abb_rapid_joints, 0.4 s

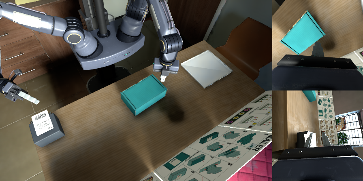R joints 105 38 32 93 44 80 -41, 295 -516 146, 79 57 -23, 28 -1 96, 30. L joints -42 46 -35 80 5 63 -28, 525 67 180, 2 0 -100, 64 77 2, 0. Torso joints 490. Base. Camera 865 -319 847, -44 30 -85, 53 85 2
T_ROB_R: MoveAbsJ [104.9,38.0,32.4,93.1,44.1,80.1,-41.4], vmax, fine, tool0;
T_ROB_R: g_MoveTo 30.4;
T_ROB_L: MoveAbsJ [-42.0,46.4,-35.1,80.1,5.3,63.5,-27.5], vmax, fine, tool0;
T_ROB_L: g_MoveTo 0.0;
Set_torso [490.3];
Set_base [0.0,0.0,0.0];

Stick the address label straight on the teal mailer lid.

T_ROB_R: MoveAbsJ [106.1,47.8,30.8,81.8,45.5,82.2,-44.6], vmax, fine, tool0;
T_ROB_L: MoveAbsJ [-41.9,46.4,-35.0,80.1,5.2,63.4,-27.7], vmax, fine, tool0;
T_ROB_L: g_MoveTo 0.3;
